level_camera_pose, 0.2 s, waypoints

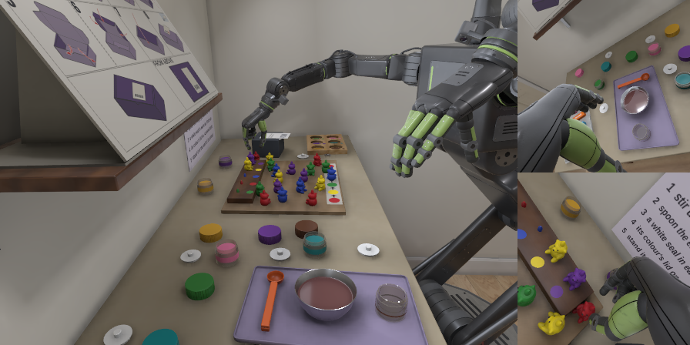R -38 376 1222, 0 100 -1, -95 0 -30, 17, tips 15 24 124, 15 70 126, 6 43 74, -10 40 66, -21 39 59. L 247 185 478, 0 100 0, 99 0 15, 96, tips 15 12 123, 21 -106 124, 4 -106 125, -13 -107 122, -28 -104 102. Base. Camera 458, -2 37 93, 100 6 0
R491594555500600499405500470017t500500500i500500500m500500500r500500500l500500500 L562546369500600500599500515096t500500500i500500500m500500500r500500500l500500500 B500500500

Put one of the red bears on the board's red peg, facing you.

R491596555499600499405499470017 L562546370500600500599500515096
